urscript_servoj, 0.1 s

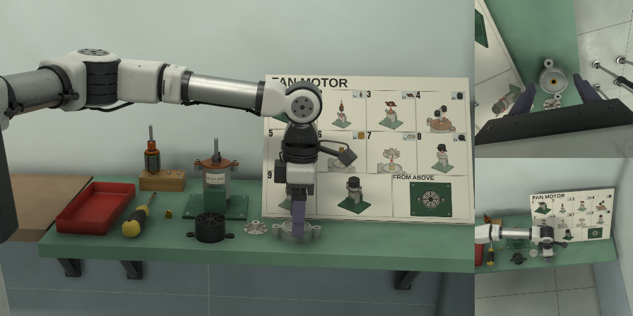R joints 15 89 96 80 90 84 -4, 584 -486 37, 0 0 -100, -100 2 0, 75. Torso joints 627. Camera -285 -422 472, 94 5 -34, 6 -100 0
servoj([0.2613, 1.5566, 1.6764, 1.3912, 1.5640, 1.4658, -0.0665])
rq_move(82)
set_torso([0.627])

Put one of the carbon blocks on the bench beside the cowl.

servoj([0.2401, 1.6088, 1.6226, 1.4129, 1.5240, 1.5276, 0.1622])
rq_move(92)
